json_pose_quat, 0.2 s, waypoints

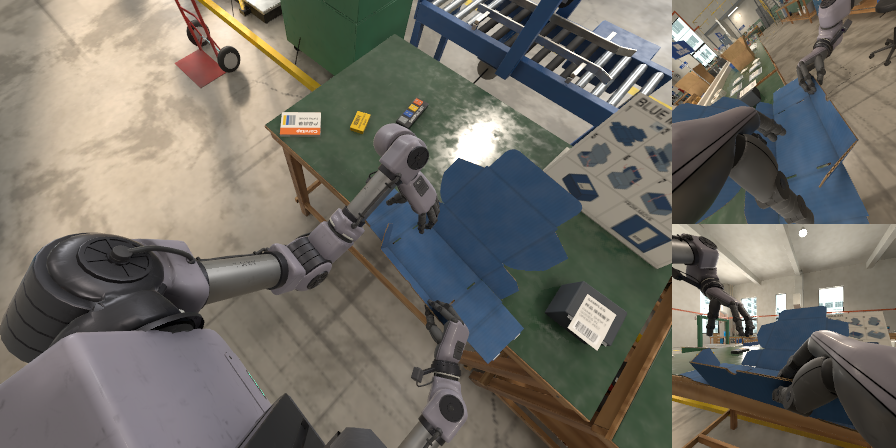R 419 -98 869, 38 71 -59, 84 -1 54, 0, tips 15 37 124, 21 49 125, 5 49 125, -11 48 122, -28 47 109. L 529 115 949, -1 0 -100, -11 99 0, 96, tips 15 12 123, 26 -104 125, 5 -106 126, -16 -106 122, -40 -102 103. Base. Camera 198 41 1597, 25 27 -93, 73 -68 0
{"right": {"position": [0.419, -0.098, 0.869], "rotation": [0.081, -0.554, -0.698, -0.448], "gripper": 0.000, "thumb": [0.015, 0.037, 0.124], "index": [0.021, 0.049, 0.125], "middle": [0.005, 0.049, 0.125], "ring": [-0.011, 0.048, 0.122], "little": [-0.028, 0.047, 0.109]}, "left": {"position": [0.529, 0.115, 0.949], "rotation": [0.003, 0.054, -0.999, 0.001], "gripper": 0.096, "thumb": [0.015, 0.012, 0.123], "index": [0.026, -0.104, 0.125], "middle": [0.005, -0.106, 0.126], "ring": [-0.016, -0.106, 0.122], "little": [-0.040, -0.102, 0.103]}, "base": [0.000, 0.000, 0.000]}

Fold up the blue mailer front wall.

{"right": {"position": [0.417, -0.094, 0.868], "rotation": [0.081, -0.557, -0.695, -0.448], "gripper": 0.001, "thumb": [0.020, 0.073, 0.104], "index": [0.019, 0.030, 0.115], "middle": [0.005, 0.037, 0.118], "ring": [-0.010, 0.043, 0.119], "little": [-0.030, 0.047, 0.109]}, "left": {"position": [0.530, 0.115, 0.949], "rotation": [0.000, 0.053, -0.999, 0.001], "thumb": [0.016, 0.011, 0.123], "index": [0.026, -0.106, 0.124], "middle": [0.005, -0.107, 0.126], "ring": [-0.016, -0.107, 0.122], "little": [-0.040, -0.103, 0.103]}}
